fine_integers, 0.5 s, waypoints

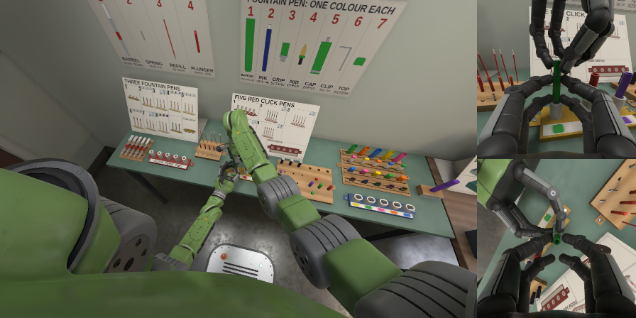R 536 121 100, 0 0 -100, 79 61 0, 16, tips 19 -15 146, 18 16 146, -18 11 144, -18 -10 144. L 518 136 54, 99 -15 -2, -15 -99 0, 9, tips 18 12 146, 18 -12 145, -18 -12 146, -18 12 146. Base. Camera 99 16 835, 51 11 -86, 22 -98 0
53594,12145,10034,13928,28155,-74,1565,1864,-1541,14649,1842,1623,14641,-1842,1120,14424,-1842,-1007,14411,51754,13633,5449,21655,-1584,21226,860,1843,1248,14589,1842,-1212,14537,-1842,-1235,14578,-1842,1220,14607,0,0,0

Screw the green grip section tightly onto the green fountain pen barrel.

54266,13871,10030,-2190,31306,10,1839,1865,-1681,14648,1842,1794,14643,-1842,1662,14616,-1842,-1649,14616,51796,13657,5407,21660,-1588,21228,0,1843,931,14450,1842,-699,14392,-1842,-722,14402,-1842,473,14307,0,5,-2
